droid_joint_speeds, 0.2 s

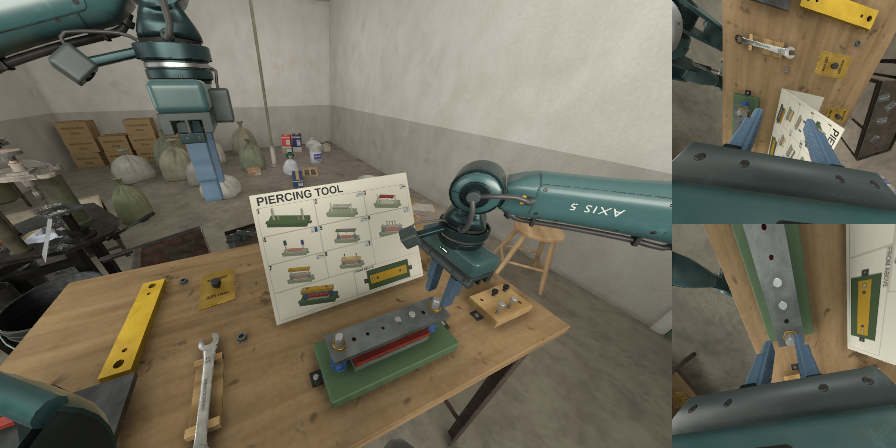R joints 106 31 -100 102 -77 86 -55, 441 -99 148, 0 0 -100, 82 57 0, 29. L joints 146 52 -111 102 -53 107 -6, 368 258 358, 1 0 -100, 82 57 0, 58. Torso joints 374. Base. Camera 116 21 474, 83 20 -53, 23 -97 0

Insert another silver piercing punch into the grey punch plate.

[-0.07, 0.46, -0.16, -0.30, -0.12, -0.01, -0.76, 0.74, 0.00, 0.00, 0.00, 0.01, 0.00, 0.00, 0.00, 0.47, 0.001, 0.000, 0.000, 0.00]
